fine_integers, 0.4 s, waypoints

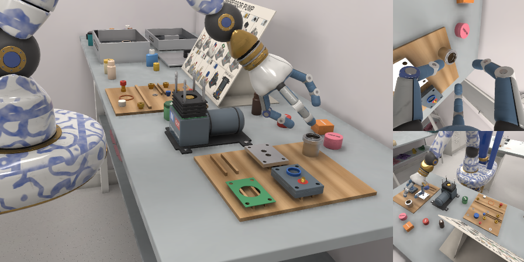R 624 -130 102, 65 -27 -71, 47 -59 66, 62, tips 0 -39 146, 33 19 146, -34 19 146. Base. Camera 167 -825 406, 28 87 -40, 96 -29 3
62371,-13041,10236,22844,9764,7144,6191,0,-3917,14610,3346,1929,14625,-3397,1931,14641,0,0,0

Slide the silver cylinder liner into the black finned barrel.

62932,-13125,10539,22186,14670,3380,6197,0,-3989,14603,3321,1918,14628,-3429,1984,14639,-8,-10,-5
